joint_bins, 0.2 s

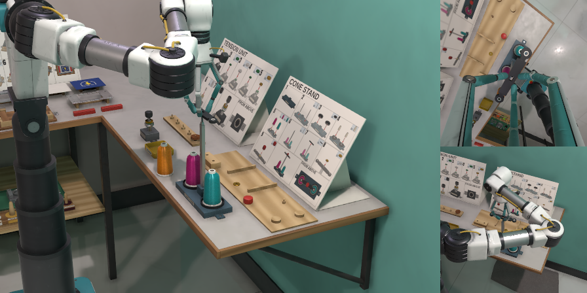R joints 79 55 -75 131 89 -100 -109, 451 -191 285, 0 -1 -100, -100 -8 0, 25, tips 0 -22 199, 15 9 199, -14 9 199. Torso joints 453. Base. Camera -213 -1968 1037, 34 84 -41, 93 -38 0

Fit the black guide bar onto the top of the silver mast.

128 128 128 129 127 128 128 14 128 128 128 128 128 128 128 128 128 128 128 128 128
